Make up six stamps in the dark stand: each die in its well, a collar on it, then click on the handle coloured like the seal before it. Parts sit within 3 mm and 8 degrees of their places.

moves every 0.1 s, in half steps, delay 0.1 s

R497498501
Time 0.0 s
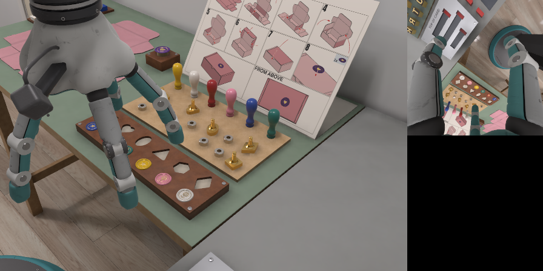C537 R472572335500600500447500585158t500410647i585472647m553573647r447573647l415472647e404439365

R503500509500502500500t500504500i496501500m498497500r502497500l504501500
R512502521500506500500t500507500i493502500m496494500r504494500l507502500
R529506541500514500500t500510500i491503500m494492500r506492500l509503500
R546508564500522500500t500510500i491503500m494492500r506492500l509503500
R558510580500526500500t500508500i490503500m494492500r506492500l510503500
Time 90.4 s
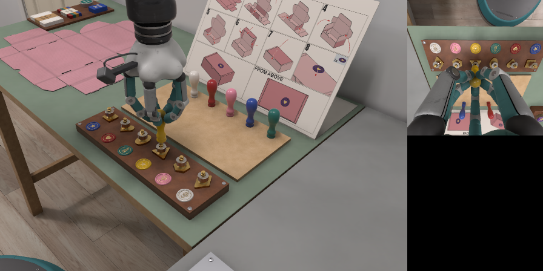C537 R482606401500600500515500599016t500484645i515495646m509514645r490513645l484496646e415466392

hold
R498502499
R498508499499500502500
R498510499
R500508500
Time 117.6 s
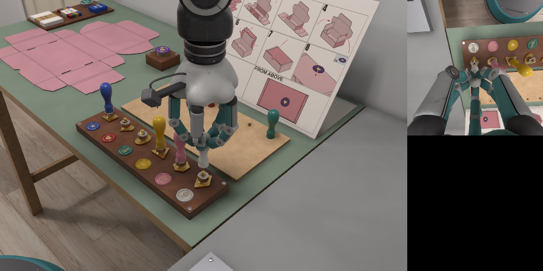C537 R502605380499600500522500598016t500484645i515495646m509513645r490513646l484495646e425475383

hold
hold
Rm477464460
hold
R497498501
hold
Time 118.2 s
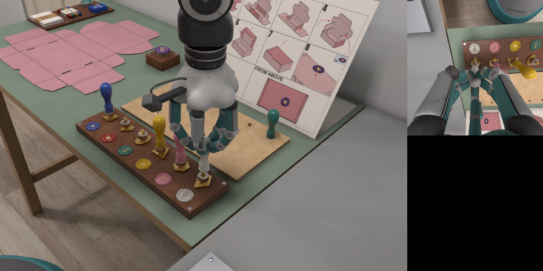C537 R502606380500600500522500598016t500484645i515495646m509513645r490513646l484495645e426475383

R497498501
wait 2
R498504499
R497508501502502501500
R497510501
R498508499
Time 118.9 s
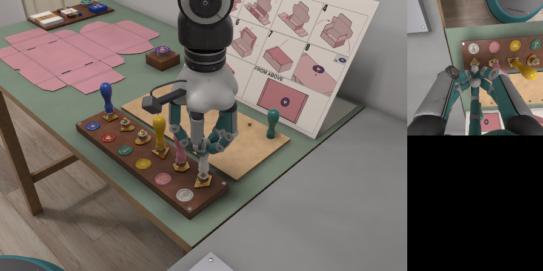C537 R502607381499600501522500597016t500484645i515495646m509513645r490513646l484495645e426476383

R498506499i457517454l544510458
R498504499
R498502499
hold
hold
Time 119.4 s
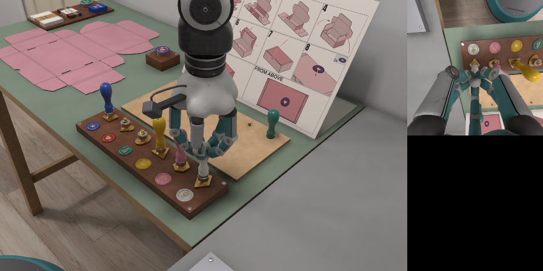C537 R502609381499600501523499597016t500484645i515495646m509513645r490513646l484495646e427477382

hold
R498510499
R498520499
R498526499
R497532501i456514455m475465459r527464456l543514457
R496534501
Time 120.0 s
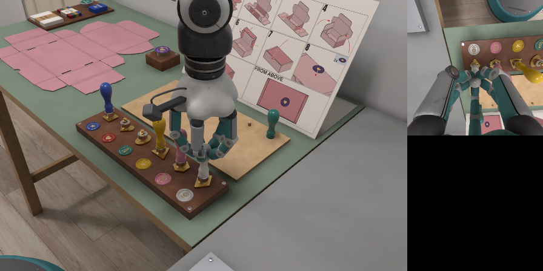C537 R502610380500600501523499597016t500484645i515495646m509513645r490513646l484495645e428478382

R497532501
R497516501
R496498501
R497496501
R498496499
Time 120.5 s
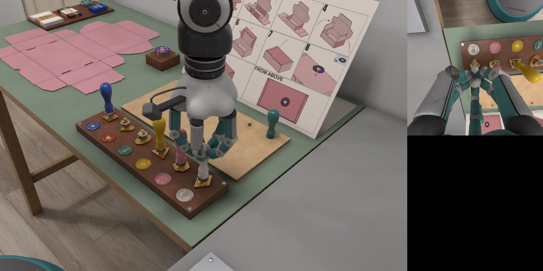C537 R502609381499600501523500597016t500484645i515495646m509513645r490513646l484496645e427478382

hold
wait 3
R498496499
hold
hold
hold
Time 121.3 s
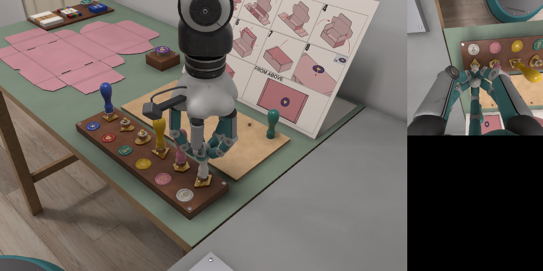C537 R502609381499600501522499597016t500484645i515495646m509513645r490513646l484496645e427477382

R498494499
R498492499
hold
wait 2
R497500501t500517489i474509481m485479483r516478482l526508482
R497502501t500499500i499500500m500499500r500499500l501500500
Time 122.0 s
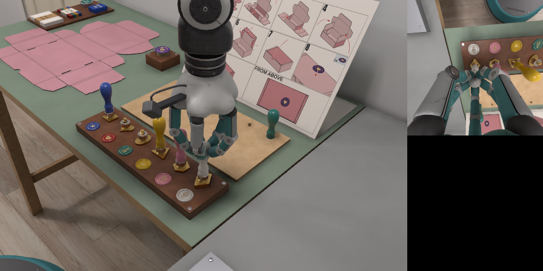C537 R502608380499600501523499597016t500484645i515495646m509513645r490513646l484496646e427477382

R498502499i501500500m500501500r500501500l499500500
hold
Rt500500499m500500499r500500499
Ri500500499m500500499r500500499l500500499
R498492499t500496499i503499499m502502499r498502499l497499499
R497480501t500496500i503499499
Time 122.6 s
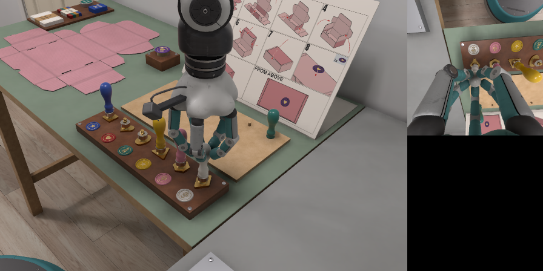C537 R502609380499600501523499597022t500481645i518494647m510516645r489516646l481495646e427477382

R506460508t500497500
R516448522500498500500t500499501i503499501m502502501r498503501l498499501
R539460547t500499501i503499501m502502501l498499501
R560482568500498500500l498498501
R573502579500496500500t500499501i502500500m502502501
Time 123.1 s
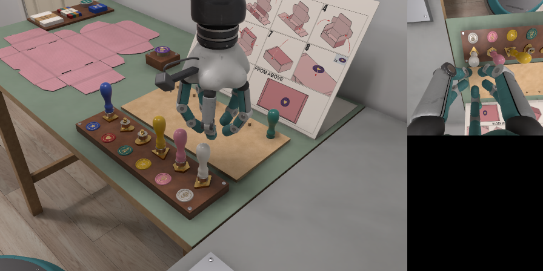C537 R508600387500600501522499598030t500477645i522492647m513519646r486519646l478494646e426475385

R572512581t500499501r499501500
R570516580501496498500t500499501
R570516580501494498500
R569516578501494498500
R565516572501496498500
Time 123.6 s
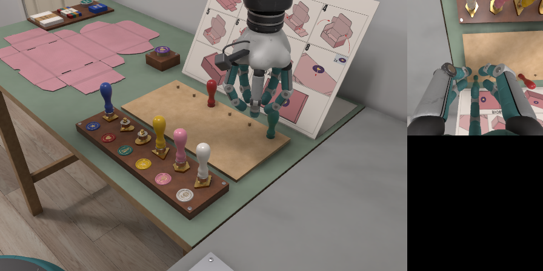C537 R528604409499600500517500599033t500475647i524492646m515520646r485520647l477492646e437492395

R549510554
R530506535501498498500
R513500517
hold
hold
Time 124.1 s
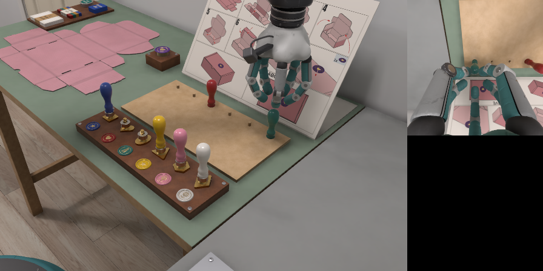C537 R538606419500600500515500599033t500475647i524492646m515520646r485520647l477492646e444508401

hold
hold
hold
R499500497
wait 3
R496520499
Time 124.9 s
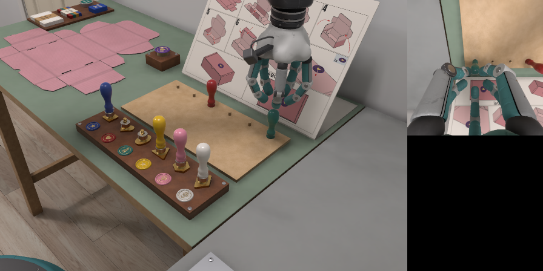C537 R538606419500600500515500599033t500475647i524492646m515520646r485520647l477492646e444508401

R495542496
R495548496
R499536497t500502500i499500500m499499500r501499500l501501500
R498522499t500505500i496501500m498496500r503496500l504502500
R498510499t500505500
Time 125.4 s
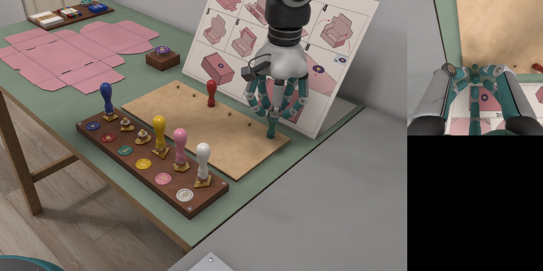C537 R538615419500600500515500599033t500476647i523492646m514520646r485520647l477492646e445513401

Rt500505500i495502500m497496500r503496500l505501500
Rt500505500i495502500m497496500r503496500l505501500
Rt500505500i495502500m497496500r503496500l505501500
Rt500500499i495502500m499500500r501500500l503501500
Rt500508495i490503494m493491494r507491494l510503494
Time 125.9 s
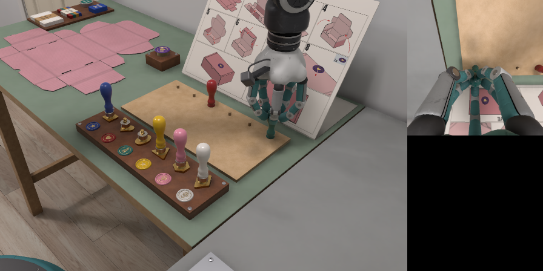C537 R538617419500600500515500599021t500482647i518494647m512516647r489515648l482494647e445514401

Rt500522486i472509479m482475479r518475478l529509479
R498498499t500532476i460513461m474465462r526464461l541513461
R498490499t500534473i458514456m473463456r527462455l543514456
R494480500i459514458m474463457r527463456
R474468496
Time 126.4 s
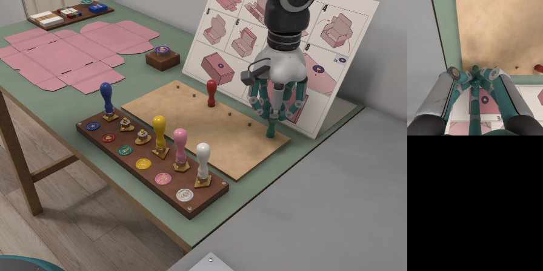C537 R538616419500600500515500599017t500485645i515495645m510514646r490514646l485495646e445514401

R450460492t500532474l541515457
R423464489500498500500
R403476487
R393484486500496500500
R389484486500496500500
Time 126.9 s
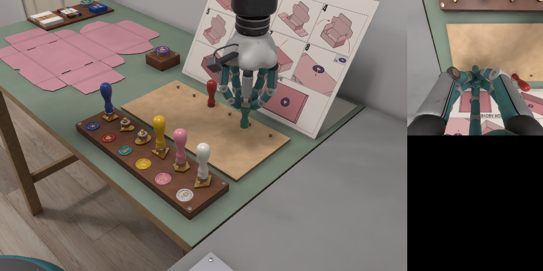C537 R520609417501600500514500599017t500485645i515495645m510514646r491515646l485495645e437493400

R387486486499496502500
R387486484499496502500
R389486485499496502500
R389484485499496502500m474463456r525462456l541514458
R391486485499496502500
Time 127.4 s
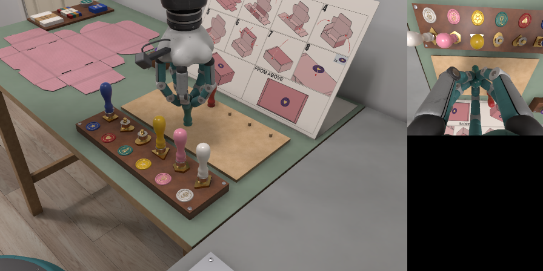C537 R491605413501600500510500599017t500485645i515495645m510514646r491515646l485495645e421472398

R397490487
R423500489
R454512493501498503500
R480512496
hold
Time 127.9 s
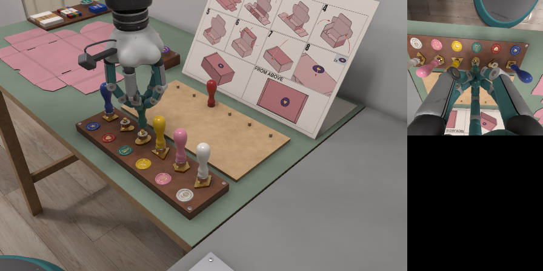C537 R471605411500600500508499600017t500485645i515495645m510514646r490514646l485495645e409463396

hold
hold
R499504497
R499510497501500498500
R499512497
R499508497t500531475i459515458r525461455l541516458
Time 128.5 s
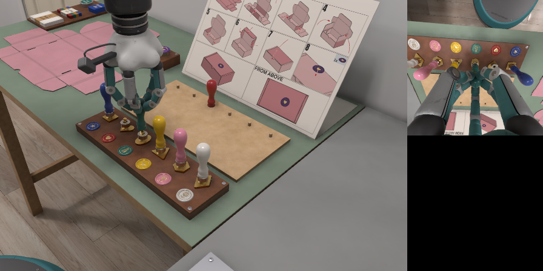C537 R471607411500600501508499600017t500485645i515495645m510514646r490514646l485495645e410463396

R501506498
R501504498
R498502499
R498500499
hold
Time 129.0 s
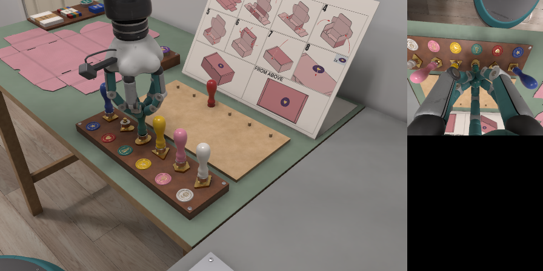C537 R471609411501600501508499600017t500485645i515495645m510514646r490514646l485495645e411464396

hold
R499510497
R499522497
R498526499t500532474i459513458m474463458r527463457l542513458
R498534499
hold
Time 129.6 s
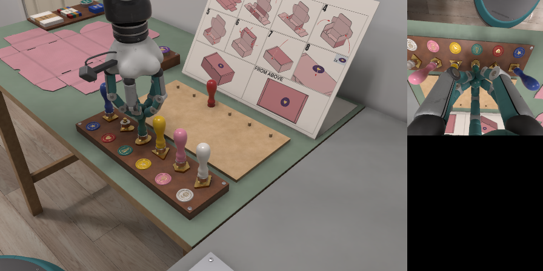C537 R471610411501600501508499600017t500486645i515495645m510515645r490514646l485495645e413465397

hold
R496516499
R496498499
R498496499
hold
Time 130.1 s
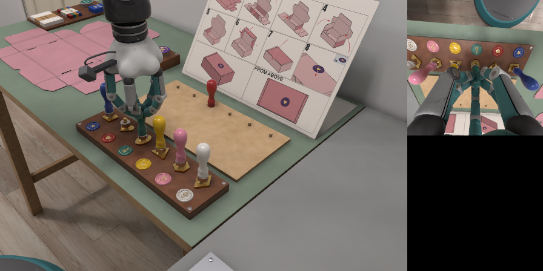C537 R471609411501600501508499600017t500486645i515495645m510514646r490514646l485495645e412465396

hold
R499494497
R499492497
hold
hold
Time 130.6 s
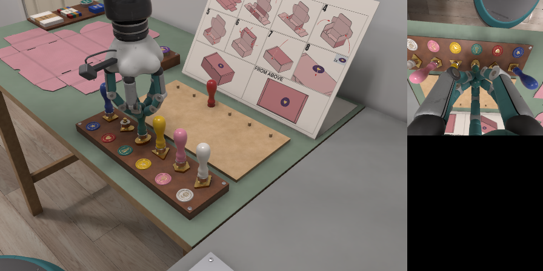C537 R471609411501600501508499600017t500486645i515495645m510514646r490515646l485495645e411464396

hold
R498500499t500518489i475508483m484478483r516477482l525508483
R498504499t500499500i499500500m500499500r500499500l501500500
Ri500500499m500500499r500501500l499500500
Ri500500499m500500499
Rt500501499m500500499r500500499
R499498497t500500499i500500499r500500499l500500499
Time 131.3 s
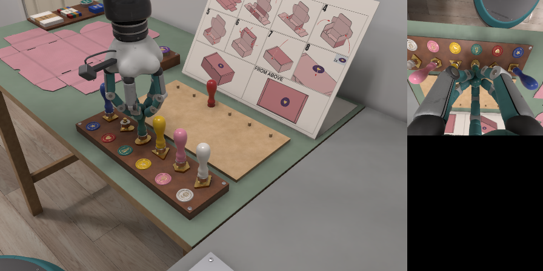C537 R471609411501600501508499600022t500483646i517494646m512516646r489516647l482494646e412464396

R499492497t500496499i504499499m502503499r497503499l496499499
R500482500t500493500i506499500m503505500r496504500l494498500
R506462508t500493501i506499501
R518448521m502502501r498502501
R540460545500502500500t500499501
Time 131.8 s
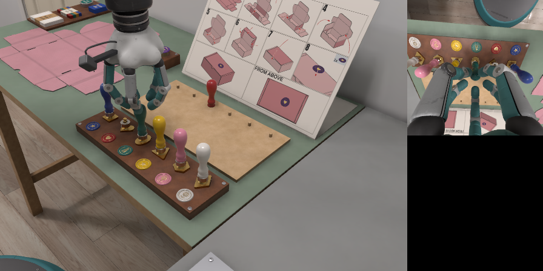C537 R472604412501600501508499600033t500476646i523493646m514521646r486520646l477493646e409463396

R560482566
R571502578499504502500
R573512579500504500500
R571516578500504500500
R569516578501506498500
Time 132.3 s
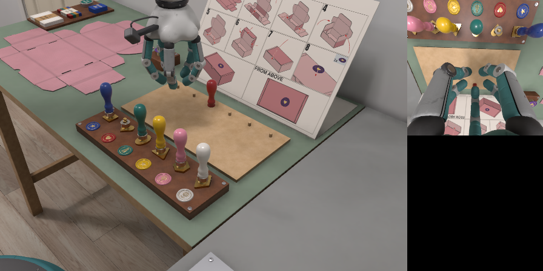C537 R489602430500600500511500599034t500476646i524493646m515521646r485521647l476492646e416470404

R568516575501506498500
R563516571503504499500
R548512554
R531508533501502498500
R515502513
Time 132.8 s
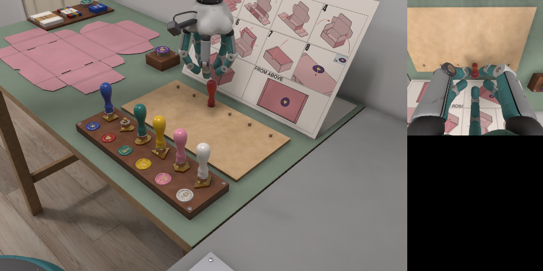C537 R505606448500600500514500599034t500476646i524493646m515521646r485521647l476492646e427485413

R503498503
hold
hold
R499522497
R499544497
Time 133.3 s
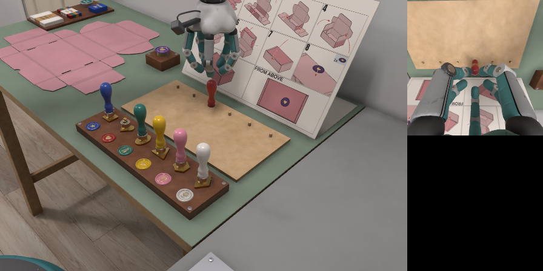C537 R507607449501600500515500599034t500476646i524493646m515521646r485521647l476492646e428487415

R499548497
R499536497502500501500t500501500i499500500m499499500r501498500l501500500
R499522497t500504500i496501500m497496500r503496500l504501500
R499510497500500500500t500504500r503496499
R501502498t500504500i496501500m497496500r503495499l504501500
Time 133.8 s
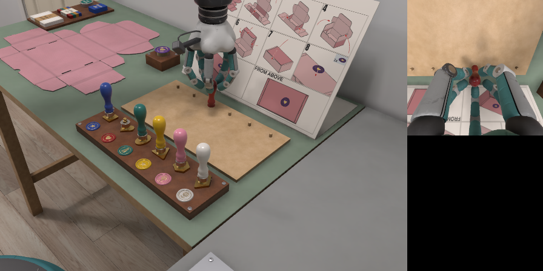C537 R506617449500600501515499599029t500478646i522493646m514519647r487518647l478493646e432492416

Rt500504500i496501500m497496500r503496500l504501500
Rt500504500i496501500m497496500l504501500
Rt500501500i496501500m497496500l504502500
Rt500501499i499500499m499498499r501498499l501501499
Rt500515492i481506488m487483487r513482487l519506488
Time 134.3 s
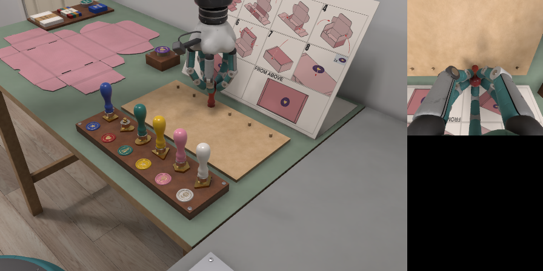C537 R507617449500600500515500599021t500481647i518494647m511515648r489515647l482494647e432493416

R498498499t500528481i465512471m478470469r522469470l535511471
R498492499t500535472i458514458m473463455r527463456l543514457
R497482497m474464457l542513458
R485464489t500533473i460514460m475464458r526464457l542512459
R469452479
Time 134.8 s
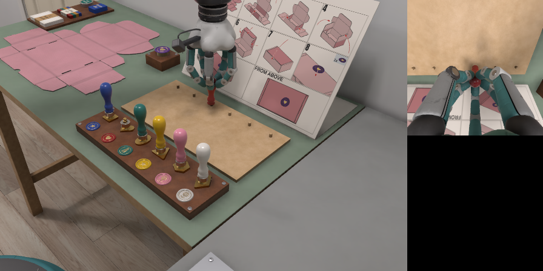C537 R506615449500600500515500599016t500484645i515495645m509514645r491513646l484496645e431492416

R443458462
R420474448
R407486442
R406490441
R406492441
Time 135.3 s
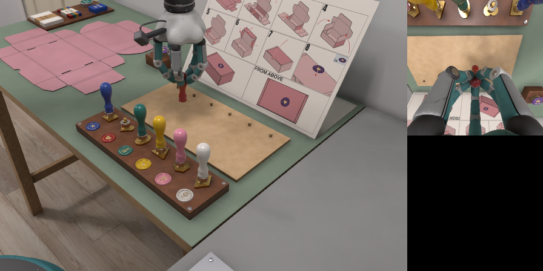C537 R488607438501600500515499599016t500484645i515495645m509514645r491513646l484496645e421475410

R407494442
R409494443
R415494445
R434494457t500532474l542510459
R458496474
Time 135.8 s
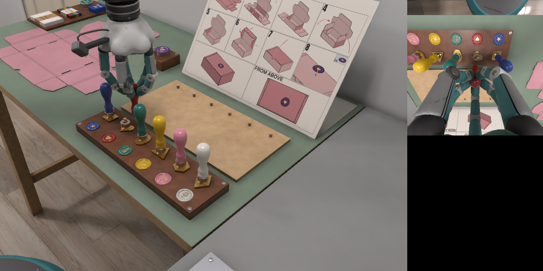C537 R464606423501600500515499599016t500484645i515495645m509514645r491513646l484496645e407463402

R481498487
R494498494
R499498497
hold
hold
R499504497
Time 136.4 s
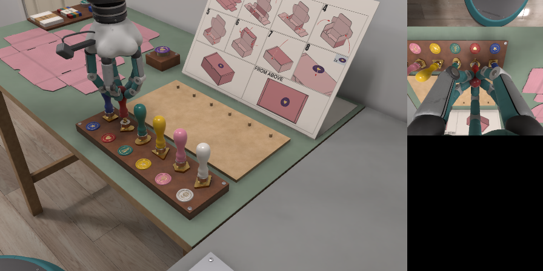C537 R460606421500600500515500599016t500484645i515495645m509514645r491513646l484495645e404460400

R501508498
R501510498
R500508500
R498508499
R499506497
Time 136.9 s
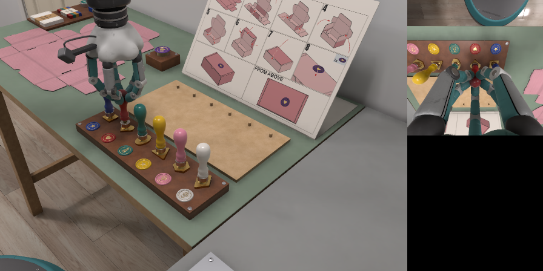C537 R461608421500600500515500599016t500484645i515495645m509514645r491513646l484495645e406461401

R499502497
hold
hold
R499510497
R499522497
R499526497
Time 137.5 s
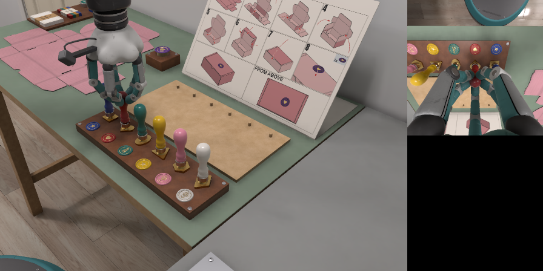C537 R461609421500600500515500599016t500484645i515495645m509514645r491513645l484495645e407462401

R499532497i459514460l541513460
R499534497
R499530497
R499514497
R499498497
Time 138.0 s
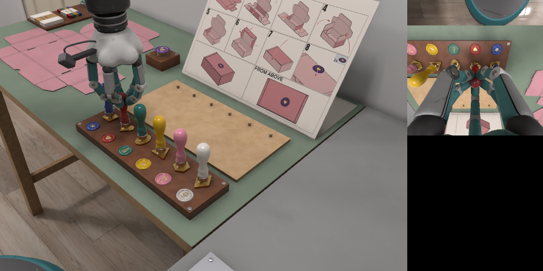C537 R461610421501600500515499599016t500484645i515495644m509514645r491513645l484496645e408463402

R499494497
hold
hold
hold
hold
